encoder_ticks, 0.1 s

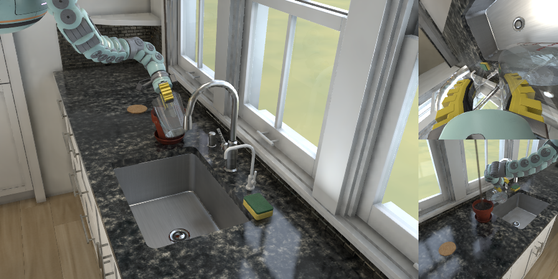R joints -39 9 -24 11 -88 -34 36, 484 245 475, 59 -51 -63, -27 61 -75, 48. Torso joints 971. Camera 1072 -987 1074, -28 83 -48, 94 34 4
1604,2153,1780,2172,1044,1659,2460,48,971

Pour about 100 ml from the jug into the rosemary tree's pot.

1603,2152,1779,2173,1041,1659,2458,38,971
